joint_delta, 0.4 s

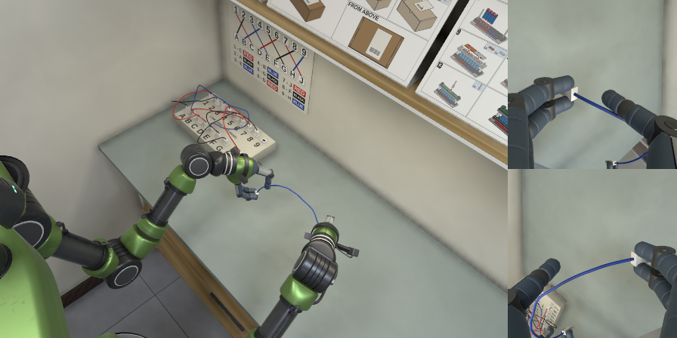R joints -3 18 114 28 -66 158, 663 -110 179, 43 25 -87, -75 -43 -50, 79, tips 0 -44 146, 12 52 146, -12 52 146. L joints 0 17 114 32 -67 155, 661 134 176, 43 -26 -86, 75 -43 51, 28, tips 0 19 141, 12 -27 144, -12 -27 144. Torso joints 544. Base. Camera 106 -469 1218, 43 49 -76, 75 -66 0

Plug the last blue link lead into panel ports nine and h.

R501501500501499500471t500522496i500482500m500482500 L500501501499498501535t500519505i500484503m500483503
